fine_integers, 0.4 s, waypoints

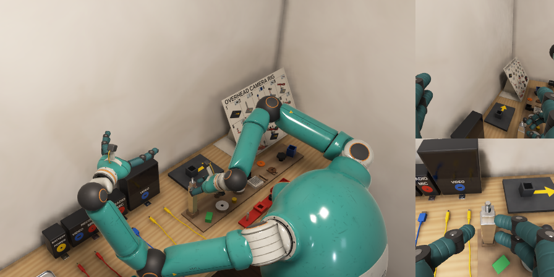R 415 116 184, 75 -2 -67, -1 -100 1, 23, tips 0 -21 143, 12 20 145, -12 20 145. L 465 343 472, 50 -87 -7, -87 -49 -12, 126, tips 0 75 145, 12 -74 147, -12 -74 147. Base. Camera -394 899 1297, 55 -56 -62, -70 -71 2
41458,11623,18355,28539,-115,12776,2314,0,-2061,14288,1151,1963,14476,-1152,1963,14476,46518,34316,47226,16148,-10649,16112,12610,0,7514,14545,1151,-7408,14654,-1151,-7408,14653,0,0,0

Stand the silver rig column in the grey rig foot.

43955,11177,14320,28701,-10,12885,4017,0,-2944,14538,1152,2794,14674,-1152,2794,14674,46533,34309,47212,16151,-10648,16108,12610,0,7516,14543,1152,-7410,14652,-1152,-7410,14652,-8,-1,0
